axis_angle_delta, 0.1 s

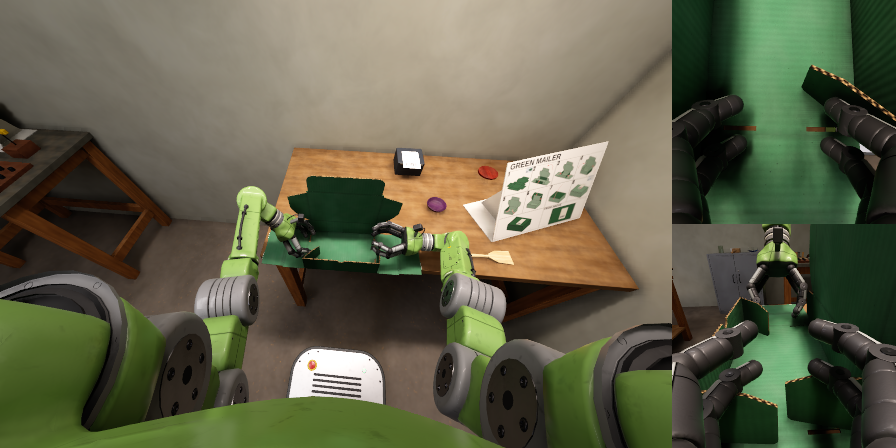R 501 -94 94, 3 100 -6, 100 -3 0, 39, tips 18 -27 147, 18 27 147, -18 28 147, -18 -27 146. L 492 147 42, -2 -56 -83, -100 -1 3, 62, tips 18 39 147, 18 -40 147, -18 -40 147, -18 40 147. Base. Camera 96 6 756, 56 5 -82, 9 -100 0

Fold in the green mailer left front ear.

right position: -0.2 0.2 -1.2; rotation: 0.92 -0.17 0.35 0.6; gripper: 3.9; thumb: 0.0 0.0 0.0; index: 0.0 0.0 0.0; middle: 0.0 1.2 0.1; ring: 0.0 0.3 0.0
left position: 0.4 3.0 -0.3; rotation: -0.21 -0.93 0.30 1.7; gripper: 6.3; thumb: 0.0 0.0 0.0; index: 0.0 0.0 0.0; middle: 0.0 0.0 0.0; ring: 0.0 0.1 0.0
base: 0.0 0.0 0.0
